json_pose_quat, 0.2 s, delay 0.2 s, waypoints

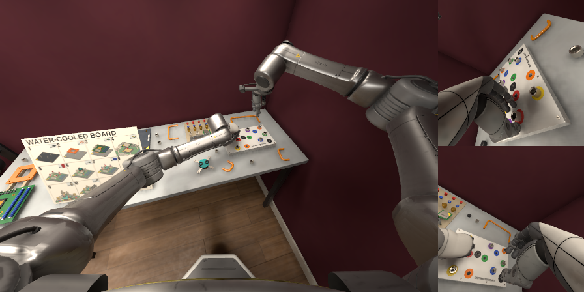R 721 -185 1062, -5 -14 -99, 100 -7 -5, 30, tips 15 28 134, 25 74 135, 7 73 135, -11 44 71. L 752 -70 850, 28 14 -95, -53 85 -4, 29, tips 15 -28 134, 26 -74 135, 6 -73 135, -11 -45 66. Base. Camera 137 -2 1457, 68 0 -74, -1 -100 0
{"right": {"position": [0.721, -0.185, 1.062], "rotation": [0.031, 0.729, 0.681, -0.067], "gripper": 0.030, "thumb": [0.015, 0.028, 0.134], "index": [0.025, 0.074, 0.135], "middle": [0.007, 0.073, 0.135], "ring": [-0.011, 0.044, 0.071]}, "left": {"position": [0.752, -0.070, 0.850], "rotation": [0.158, -0.276, 0.948, 0.027], "gripper": 0.029, "thumb": [0.015, -0.028, 0.134], "index": [0.026, -0.074, 0.135], "middle": [0.006, -0.073, 0.135], "ring": [-0.011, -0.045, 0.066]}, "base": [0.000, 0.000, 0.000]}

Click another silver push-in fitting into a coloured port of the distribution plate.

{"right": {"position": [0.722, -0.185, 1.061], "gripper": 0.029, "thumb": [0.015, 0.027, 0.134], "middle": [0.007, 0.075, 0.136], "ring": [-0.011, 0.044, 0.070]}, "left": {"position": [0.753, -0.069, 0.860], "rotation": [0.021, -0.264, 0.964, 0.005], "ring": [-0.011, -0.044, 0.071]}}
